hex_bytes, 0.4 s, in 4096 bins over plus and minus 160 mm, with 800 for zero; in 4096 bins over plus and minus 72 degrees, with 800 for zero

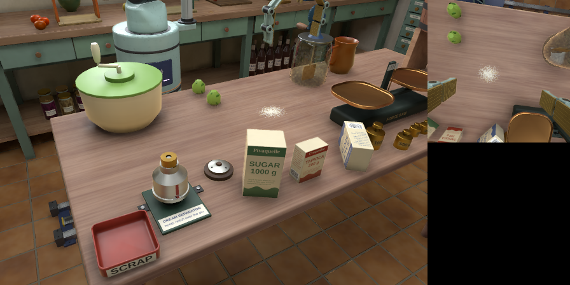R 256 307 1025, 0 100 0, 88 0 48, 176. Camera 555, 1 57 82, 100 -2 0

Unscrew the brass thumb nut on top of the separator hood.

7B075A80080080087F3A3
